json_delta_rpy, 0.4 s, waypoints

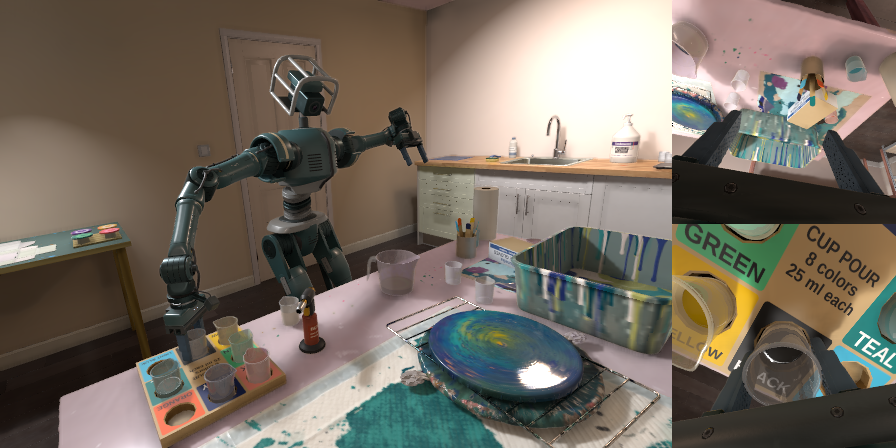R 271 -722 38, 1 0 -100, 51 -86 0, 55. L 408 246 389, 49 -13 -86, 26 97 0, 87. Base. Camera 1042 -1072 539, -61 74 -26, 78 62 -7

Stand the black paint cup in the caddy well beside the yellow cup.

{"right": {"position": {"x": 0.0, "y": 0.0, "z": -1.0}, "rotation": {"roll": -0.1, "pitch": 0.0, "yaw": 0.0}, "grip": 0.64}, "left": {"position": {"x": 0.0, "y": -0.1, "z": 0.0}}, "base": {"forward": 0.0, "left": 0.3, "turn_left": 0.0}}
